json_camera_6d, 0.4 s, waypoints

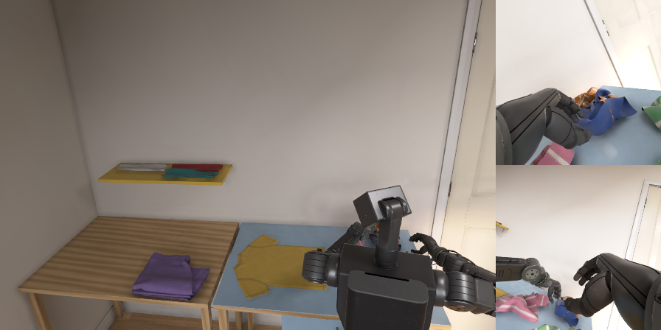R 679 331 1479, -36 34 87, 9 -91 40, 31, tips 13 18 104, 18 61 105, 3 61 106, -11 61 102, -23 63 92. L 641 371 1814, 44 74 52, -37 67 -64, 21, tips 13 -22 104, 18 -56 106, 3 -56 105, -10 -56 102, -23 -58 92. Base. Camera 1906, -5 -93 -36
{"right": {"position": [0.679, 0.331, 1.479], "rotation": [-0.929, -0.223, -0.296, 0.091, -0.912, 0.400], "gripper": 0.031, "thumb": [0.013, 0.018, 0.104], "index": [0.018, 0.061, 0.105], "middle": [0.003, 0.061, 0.106], "ring": [-0.011, 0.061, 0.102], "little": [-0.023, 0.063, 0.092]}, "left": {"position": [0.641, 0.371, 1.814], "rotation": [0.818, -0.087, -0.568, -0.373, 0.672, -0.640], "gripper": 0.021, "thumb": [0.013, -0.022, 0.104], "index": [0.018, -0.056, 0.106], "middle": [0.003, -0.056, 0.105], "ring": [-0.010, -0.056, 0.102], "little": [-0.023, -0.058, 0.092]}, "base": [0.000, 0.000, 0.000]}

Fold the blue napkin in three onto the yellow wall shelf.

{"right": {"position": [0.679, 0.332, 1.479], "rotation": [-0.929, -0.223, -0.297, 0.091, -0.912, 0.399], "gripper": 0.031, "thumb": [0.013, 0.018, 0.104], "index": [0.018, 0.062, 0.105], "middle": [0.003, 0.061, 0.106], "ring": [-0.011, 0.061, 0.102], "little": [-0.023, 0.064, 0.092]}, "left": {"position": [0.668, 0.387, 1.843], "rotation": [0.822, -0.118, -0.558, -0.350, 0.668, -0.657], "gripper": 0.021, "thumb": [0.013, -0.022, 0.104], "index": [0.018, -0.056, 0.106], "middle": [0.003, -0.056, 0.105], "ring": [-0.010, -0.056, 0.102], "little": [-0.023, -0.058, 0.092]}, "base": [0.000, 0.000, 0.000]}
